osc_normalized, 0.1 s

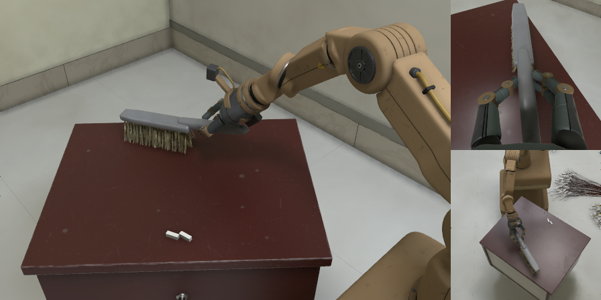R 593 -37 75, 69 22 -69, 39 -91 11, 16, tips 0 -16 122, 10 15 122, -10 14 123. Camera 0 439 609, 59 -52 -62, -67 -75 -1

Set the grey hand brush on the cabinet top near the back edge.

[-0.002, 0.001, -0.025, 0.007, 0.010, -0.004, 0.98, 0.000, 0.000, 0.000, 0.000, 0.000, 0.000, 0.000, 0.000, 0.000]
